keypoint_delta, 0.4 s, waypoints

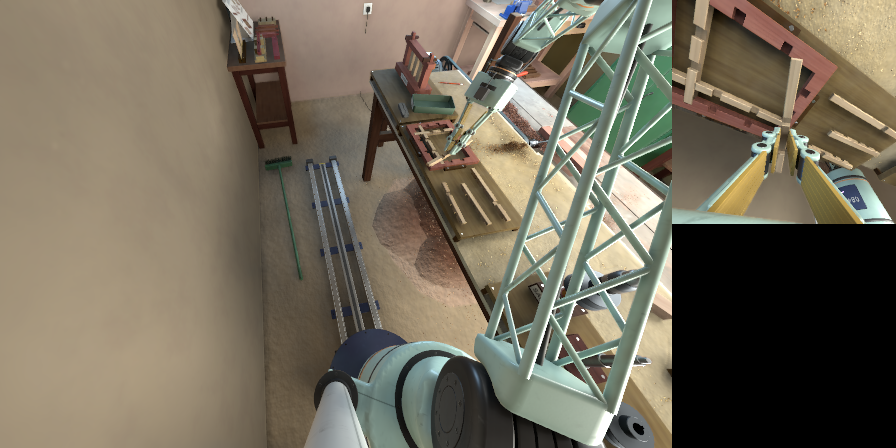R 459 603 711, -32 89 -32, 56 -9 -82, 14. Base. Camera 688, 0 86 51, 100 0 0

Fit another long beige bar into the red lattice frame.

R474501558547499454544500489 B500500500
